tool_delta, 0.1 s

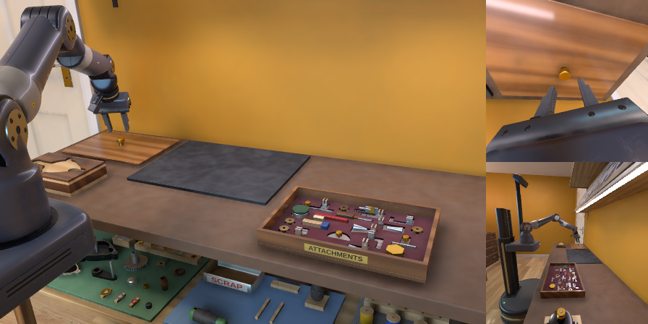R -427 443 1428, 0 94 35, -100 0 1, 44. Base. Camera 515, -2 38 92, 100 6 0

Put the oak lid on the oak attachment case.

R501500504 B500500500
